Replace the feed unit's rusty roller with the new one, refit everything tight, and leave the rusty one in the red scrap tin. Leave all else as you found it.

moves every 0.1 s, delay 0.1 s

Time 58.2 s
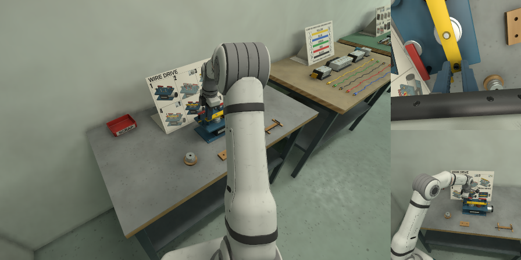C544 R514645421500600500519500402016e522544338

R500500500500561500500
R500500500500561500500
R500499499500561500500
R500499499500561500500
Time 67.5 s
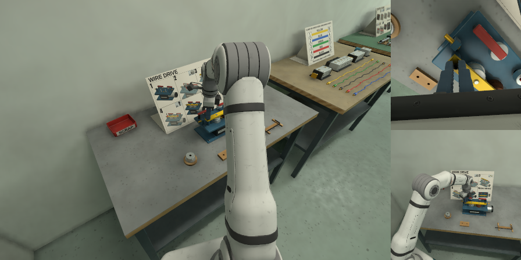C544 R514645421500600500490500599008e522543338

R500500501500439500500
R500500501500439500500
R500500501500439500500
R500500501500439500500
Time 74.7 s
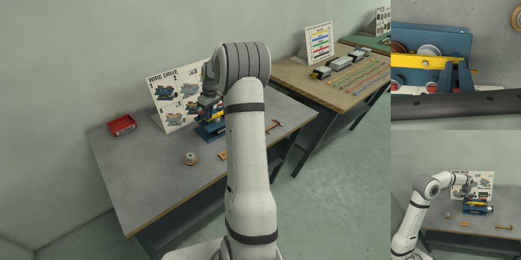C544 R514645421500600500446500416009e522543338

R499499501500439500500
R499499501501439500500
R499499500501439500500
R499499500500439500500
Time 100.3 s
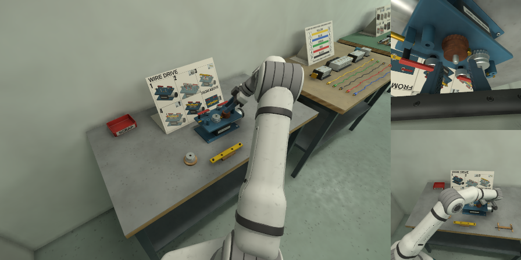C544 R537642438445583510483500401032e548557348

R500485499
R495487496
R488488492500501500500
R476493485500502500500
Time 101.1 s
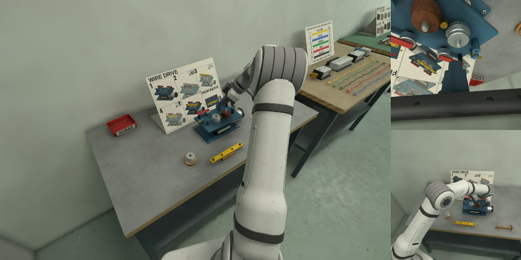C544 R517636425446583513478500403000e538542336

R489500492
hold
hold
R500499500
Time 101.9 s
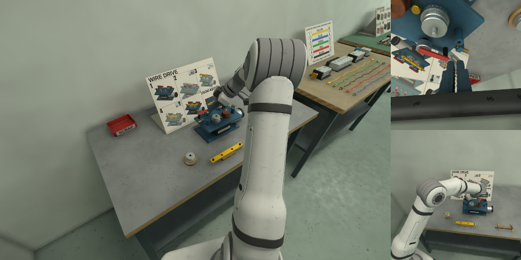C544 R516636424446583513478500403012e538542336

R521504513500499500536
R521503514500499500500
R521503514500498500500
R522503514
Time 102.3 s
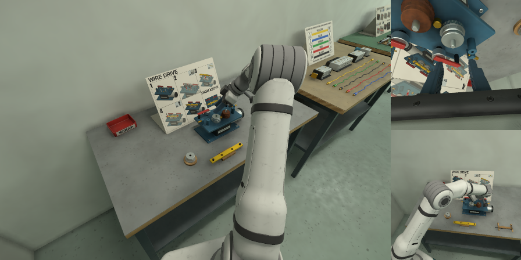C544 R525637430445583512480500402048e542547341

R522504514500499500500
R521504513500499500500
R519507512500499500500
R514511509500499500500
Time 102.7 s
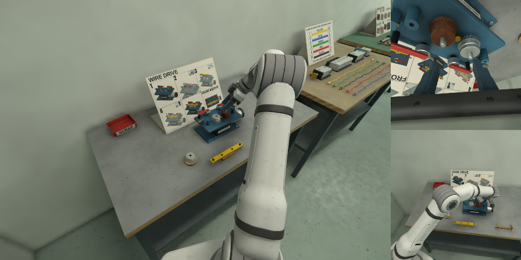C544 R534639436445583510482500402053e547554346

R508516505
R503518502
R500518500
R500517499
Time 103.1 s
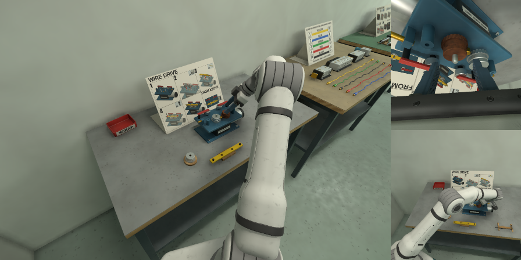C544 R537646438445583510482500402053e549559349

R500514500
R500508500
hold
hold
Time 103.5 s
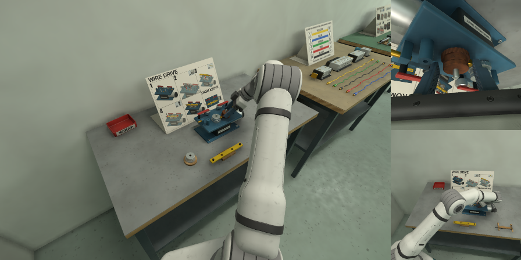C544 R537651438445583510482500402053e549560350

R500499500500500500460
R500499500500500500460
R500499500500500500460
R500500500500500500460
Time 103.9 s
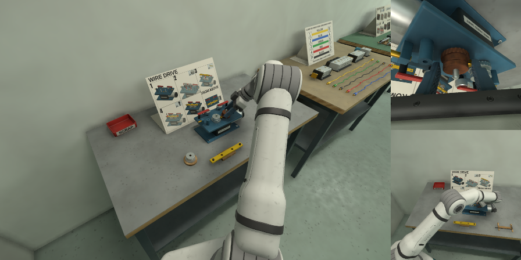C544 R537651438445583510482500402039e549560350

R500500500500500500460
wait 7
R499501500
hold
hold
R499497499
R499493499
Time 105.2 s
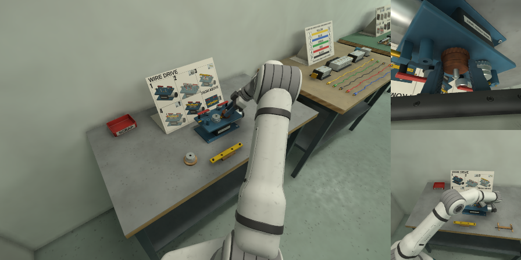C544 R537651438445583510482500402038e549560350

R499485499
R500479499
R500477499
R499478499
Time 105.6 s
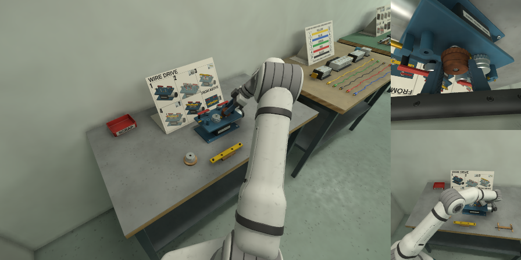C544 R537645438445583510482500402038e548557348

R499480499
R498482498
R493484495
R484487489500501500500
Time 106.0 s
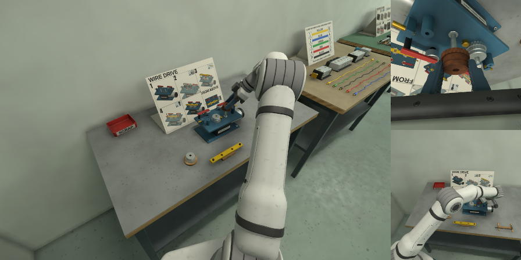C544 R536638437445583510482500402038e547554346

R470491480500502500500
R459497473500503500500
R452500469500503500500
R450500468500504500500
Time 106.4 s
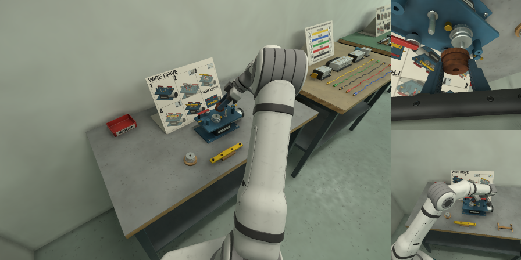C544 R522635428446583512479500402038e539543337

R450500467500504500500
R450501467500503500500
R450503467500503501500
R451504468500503501500
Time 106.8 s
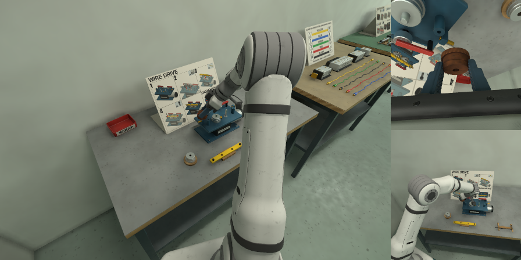C544 R501636414447583515474500404038e529534326

R451506468500503501500
R451508468500503500500
R451510468500503500500
R451510468499504500500
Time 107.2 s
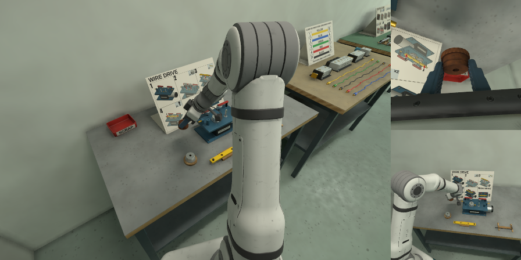C544 R480640400447583518469501405038e520530318

R450509470499504501500
R448510474500503501500
R446510483500504501500
R444510493500504500500
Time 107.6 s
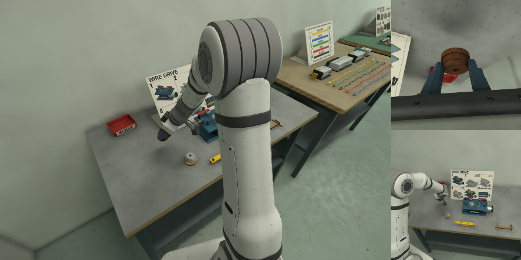C544 R458644388448583521463500407038e511529315

R445510508500504500500
R447509521500504501500
R452507533500504501500
R457506542500504501500
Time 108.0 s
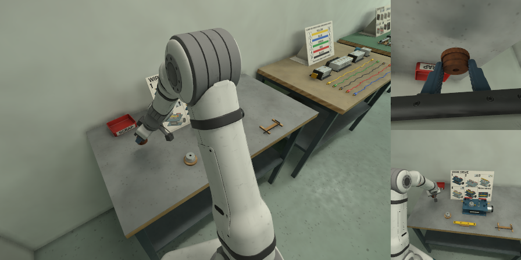C544 R435649392450583523457500410038e498537322

R462505547500504501500
R465505550501504500500
R465504551501504500500
R465504550501504500500
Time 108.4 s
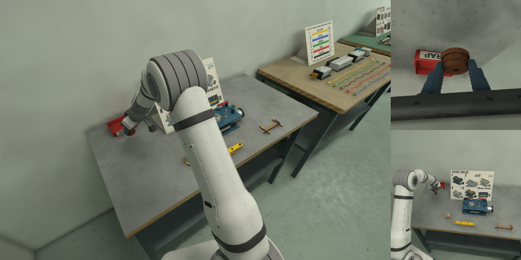C544 R416653414451583526452500412038e488551334

R466505551501504501500
R468505549501504501500
R473506542
R479507533501502500500
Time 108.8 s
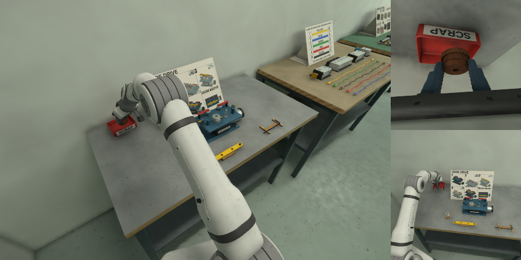C544 R403655431452583529448500415038e479571344

R489510520
R497513509
R501508503
hold
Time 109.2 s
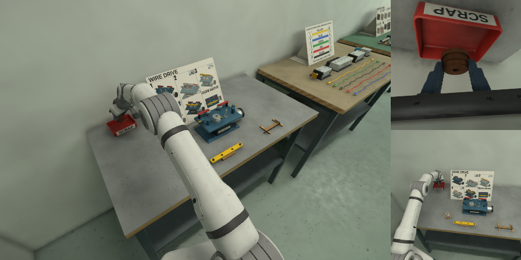C544 R398661438453583530447500415038e476581348

R501499500
hold
hold
hold
R501498500
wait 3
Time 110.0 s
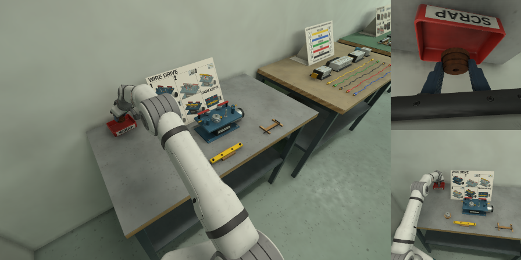C544 R399661438453583530447500415038e476580348

R499504500
R498510499
R497518499
R496520500500501500500
R497517500
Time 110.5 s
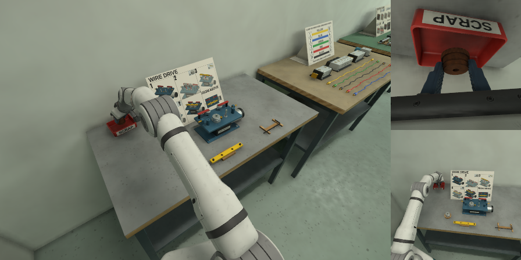C544 R398666438453583530447500415038e475585349

R498510500
R500507499
R501505499
R501503500
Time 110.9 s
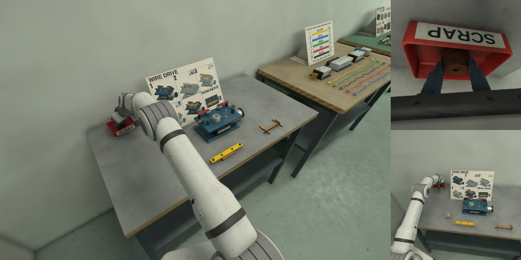C544 R397672438453583530446500416038e474587350

hold
hold
hold
R500500500500500500514
hold
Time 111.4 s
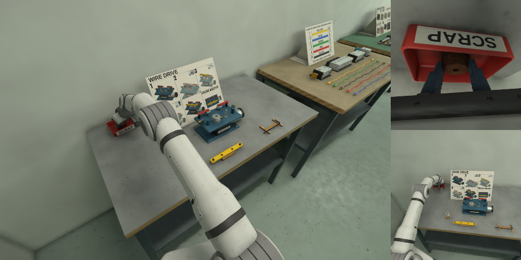C544 R397672438453583530446500416038e474588350

hold
hold
R500495499
R500487499
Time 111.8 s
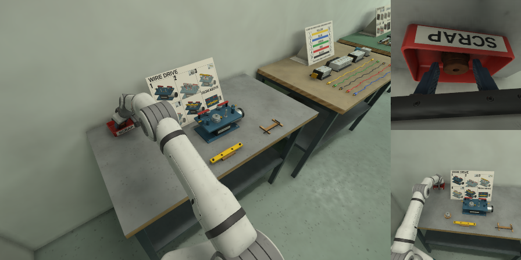C544 R397672438453583530446500416052e474587350

R500480499
R500479500
R504481495499499499504
R510483487499498498500
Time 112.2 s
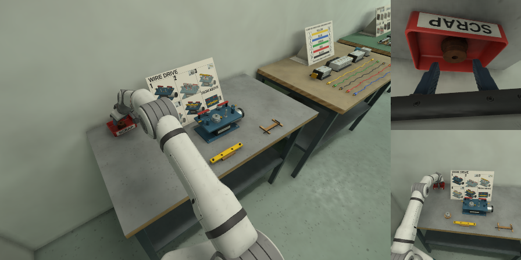C544 R397664438453583530446500416052e475582348

R519487475498497497500
R527492464497496495500
R533495456497496493500
R536495452497495492500
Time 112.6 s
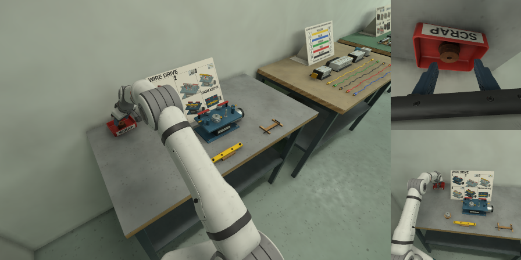C544 R406660427457586525450500413056e481565341

R536495450496494492500
R537496451496495492500
R537496452496495492500
R537496452495494492500
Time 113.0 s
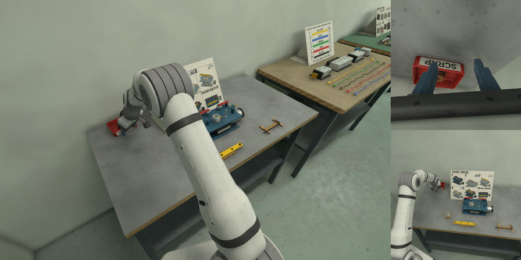C544 R422658406465592519457502410056e488548330

R539496454495494492500
R543495457496495492500
R547494461496494491500
R551495467496494491500
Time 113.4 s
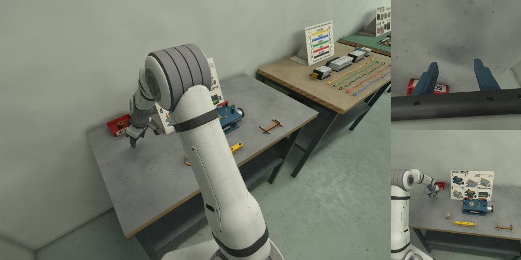C544 R439655388474596511464501407056e496537320

R554495475496494491500
R558495484496494490500
R560494493497494490500
R560495502497495491500
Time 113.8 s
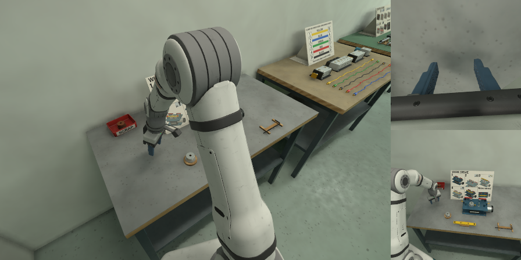C544 R463653379486599505473501404056e506531315

R559495506497495492500
R556495508498495492500
R547500507498496493500
R533508505499497494500
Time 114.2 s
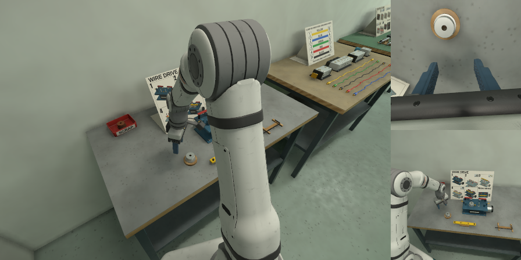C544 R486651381496600501480500402056e513529315

R518515504
R507517502
R502513501
hold
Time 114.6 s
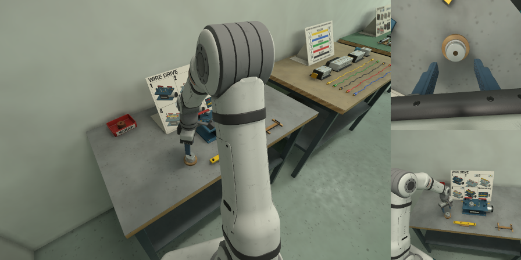C544 R493657382500600500482500402056e513531319

R500501500
hold
hold
R500508500500500500497
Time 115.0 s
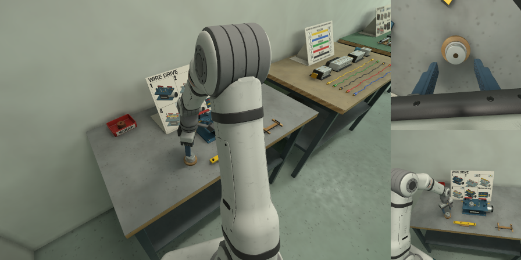C544 R493658382500600500482500402056e513532319

R500517500
R501523500499500500507
R501524500
R500521499
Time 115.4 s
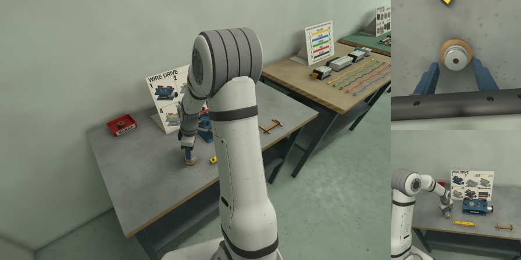C544 R494666382500600499482499402053e512535325

R500517499
R500510500
hold
R500500500
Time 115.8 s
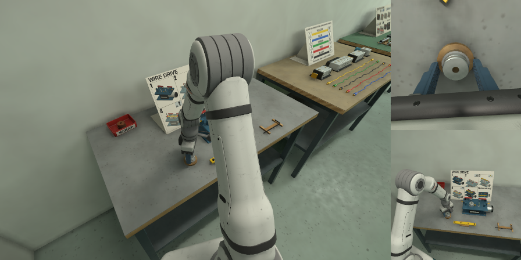C544 R493671382500600499482499402053e511538328

R500500499501500500460
R500500499500500500460
R500499500500500500460
R500499501500500500460
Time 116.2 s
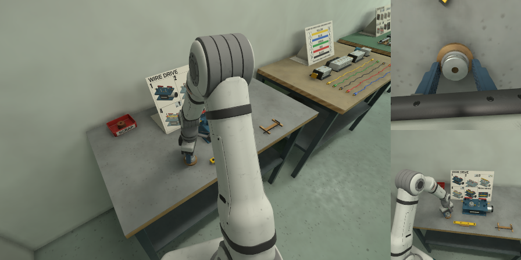C544 R493671382500600500482500402041e511537328

R500500500500500500460
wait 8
R500501500
hold
hold
R500494500
R500487500
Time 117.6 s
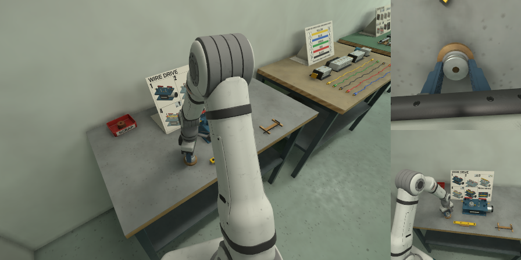C544 R493671382500600500482500402038e511537328

R500482500
R500480500
R503478504
R508475509
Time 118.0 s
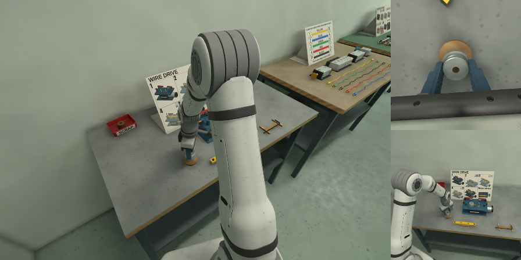C544 R494664382500600500482500402038e513534323

R516469518
R522464526
R525460531
R527460533
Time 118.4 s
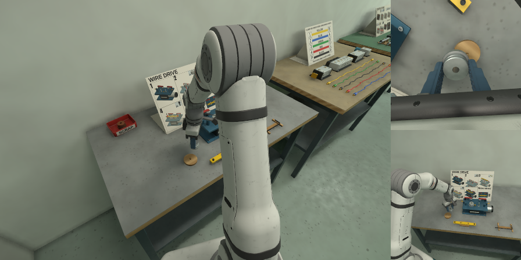C544 R502648393500600499482499402038e518531321

R529465536
R532473539
R534484542
R536493544
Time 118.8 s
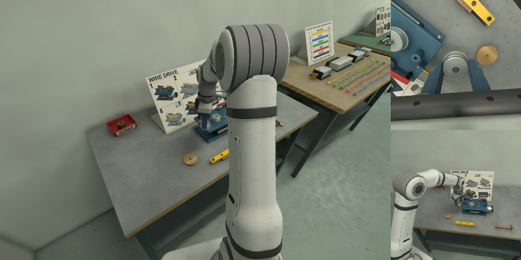C544 R513637407500600499482499402038e524535327

R537496545
R537496545
R534496542
R531498537
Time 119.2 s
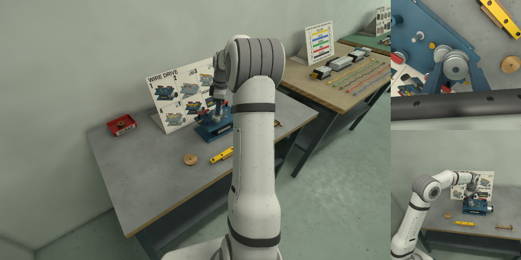C544 R529635426500600499482499402038e530545340

R523502528
R515506518
R507510509
R502511503
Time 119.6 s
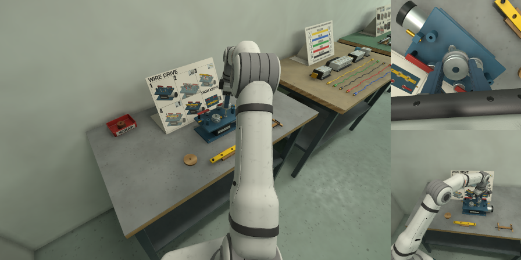C544 R537637437500600499482499402038e533553347

R500508500
hold
hold
hold
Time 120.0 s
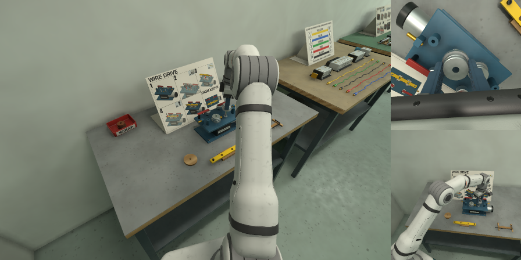C544 R538640437500600500482500402038e533554348

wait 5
R499502500
R499504500
R499505500
R500504500
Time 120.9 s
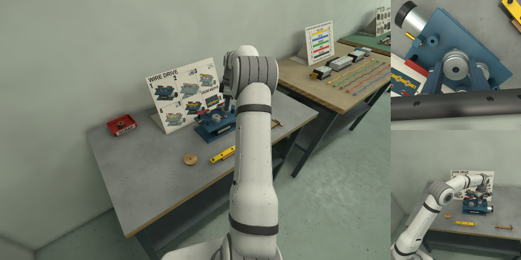C544 R537642437500600500482500402038e533554348

R500504499
R500505499
R500506499
R500505499
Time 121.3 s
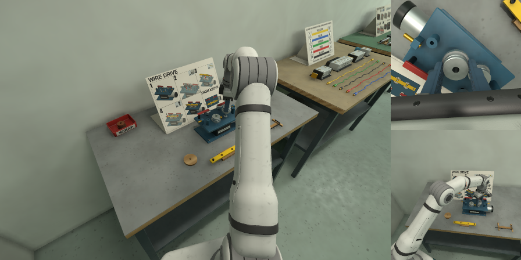C544 R537644437500600500482500402038e533555349

R500505499
R500505499
R500505499
R500504499
